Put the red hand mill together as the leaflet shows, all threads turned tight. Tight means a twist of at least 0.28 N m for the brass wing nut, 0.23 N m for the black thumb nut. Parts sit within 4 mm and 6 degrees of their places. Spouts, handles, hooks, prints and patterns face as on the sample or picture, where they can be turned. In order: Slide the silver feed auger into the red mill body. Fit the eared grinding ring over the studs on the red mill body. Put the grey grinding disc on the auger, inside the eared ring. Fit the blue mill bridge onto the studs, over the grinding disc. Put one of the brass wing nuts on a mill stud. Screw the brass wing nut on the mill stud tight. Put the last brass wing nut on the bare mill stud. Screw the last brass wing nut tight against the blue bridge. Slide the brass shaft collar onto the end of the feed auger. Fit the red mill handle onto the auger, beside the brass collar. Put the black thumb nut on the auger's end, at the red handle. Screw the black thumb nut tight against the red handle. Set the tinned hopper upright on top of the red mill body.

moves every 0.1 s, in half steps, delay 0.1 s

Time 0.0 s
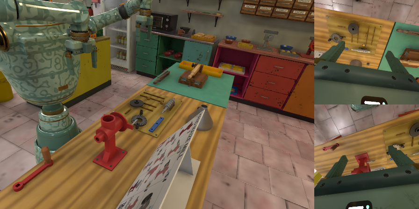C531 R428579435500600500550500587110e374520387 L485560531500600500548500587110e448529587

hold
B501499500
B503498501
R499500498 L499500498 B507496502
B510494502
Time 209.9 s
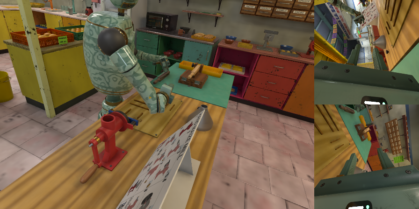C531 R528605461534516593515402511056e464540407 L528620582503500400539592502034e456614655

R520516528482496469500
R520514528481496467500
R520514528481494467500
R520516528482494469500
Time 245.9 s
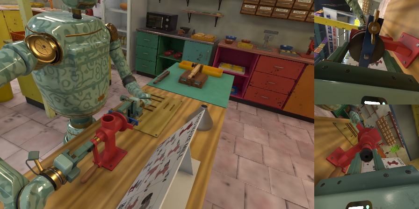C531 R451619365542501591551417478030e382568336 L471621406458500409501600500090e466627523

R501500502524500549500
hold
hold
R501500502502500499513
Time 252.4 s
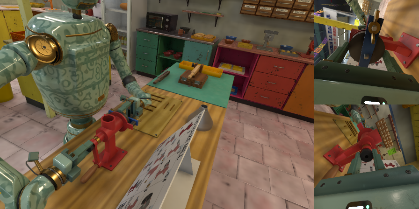C531 R451619365542501591542411481030e381568336 L471621406458500409500600500090e466627523

R503500501525502550500
R503500501508502516500
hold
hold
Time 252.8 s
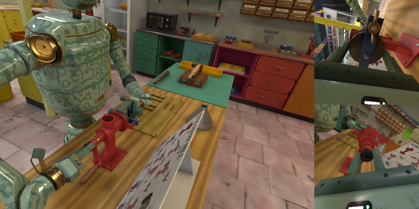C531 R451619365542500591567433469030e382568336 L471621406458500409501600500090e466627523

R500500500500500500500
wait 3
R500500500500500500513
hold
hold
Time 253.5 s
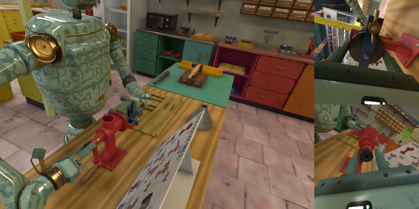C531 R451619365542500591568433469043e382568336 L471621406458500409500600500090e466627523

hold
R500498500497500495500
R501498502483502463500
R501500502467502426500
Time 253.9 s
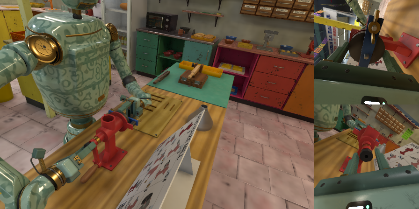C531 R452619365542500591559424473043e381568336 L471621406458500409501600500090e466627523

R500500500459500410500
R500500500457500407500
R500500500457500407500
R500498500457500407500
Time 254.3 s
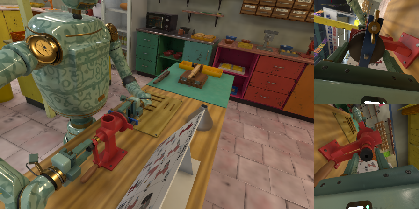C531 R452619365542500591494400503043e381569336 L471621406458500409500600500090e466627523

R498498501457500407500
R498500501457500407500
R500500500457500407500
R500500500456500405500
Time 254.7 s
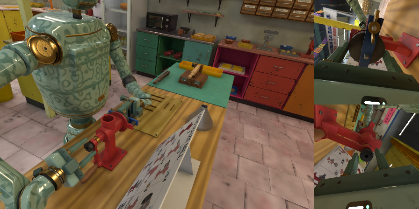C531 R452619365542500591432434531043e381569336 L471621406458500409501600500090e466627523

R500500500457502407500
R498500501457502407500
R501498502457500407500
R500500500455500408500
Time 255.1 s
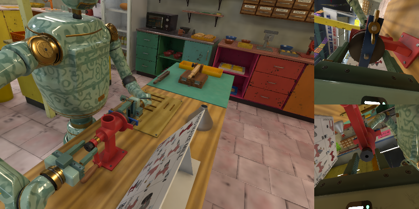C531 R452619365542500591409506542043e381570336 L471621406458500409501600500090e466627523

R500500500457500407500
R498498501457500407500
R498498501457502407500
R500500500457502407500
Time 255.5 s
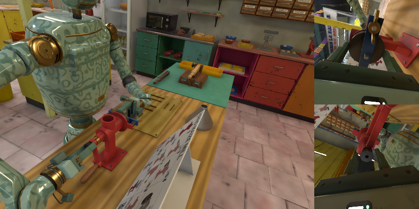C531 R452619365542500591440575528043e380570336 L471621406458500409500600500090e466627523

R500500500457500407500
R500498500457500407500
R500498500458500408500e502496499
R499500503456500405500
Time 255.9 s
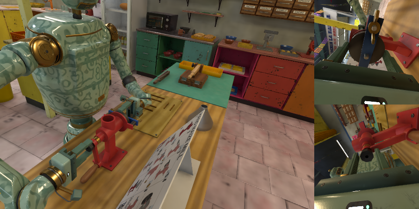C531 R452619365542500591505600497043e380570336 L471621406458500409500600500090e466627523

R501500502456500405500
R500500500460500412500
R500498500473500444500
R498498501491500479500
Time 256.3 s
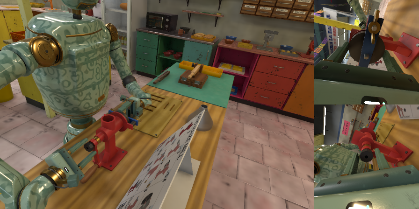C531 R452619365542500591558577473043e380570336 L471621406458500409500600500090e466627523

hold
R500500500500500500500
R500500500500500500460
R500500500500500500460
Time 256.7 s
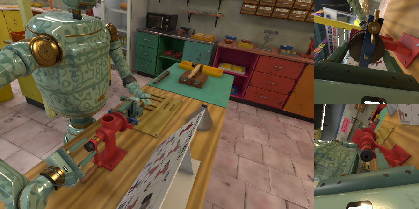C531 R452619365542500591562574472032e380570337 L471621406458500409500600500090e466627523

R500500500500500500468
hold
R500500500502500506500
R500500500517500537500
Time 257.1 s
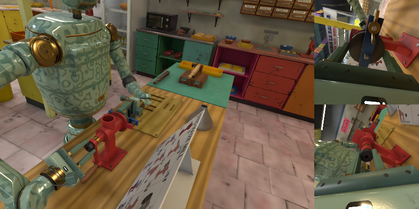C531 R452619365542500591560575472030e380570336 L471621406458500409501600500090e466627523

R500500500534500571500
R500500500540500588500
R500500500543500593500
R500500500544500595500
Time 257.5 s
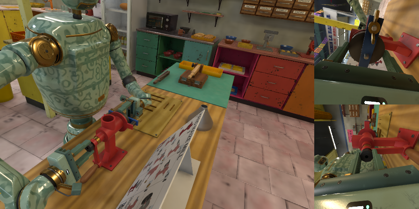C531 R452619365543500590504600498030e380570336 L471621406458500409500600500090e466627523

R500498500543498593500
R498498501543498593500
R498498501543498593500
R499498503545498592500
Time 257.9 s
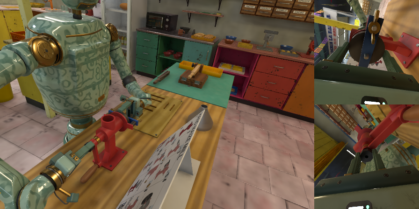C531 R452619365543501590439574528030e380569336 L471621406458500409500600500090e466627523

R501498502546498594500
R501498502545498592500
R501498502545500592500
R501498502545500592500
